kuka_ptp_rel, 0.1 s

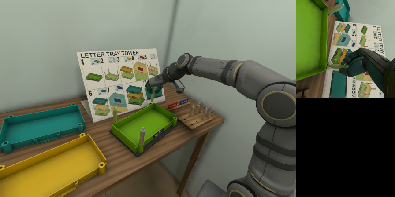R joints 30 6 7 96 28 40 -83, 531 -149 122, 27 -39 -88, 81 58 -1, 8, tips 12 29 105, 18 50 104, 2 50 103. Torso joints 326. Camera 172 360 450, 52 -68 -51, -75 -66 12

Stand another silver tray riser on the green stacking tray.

GRIP(0.0)
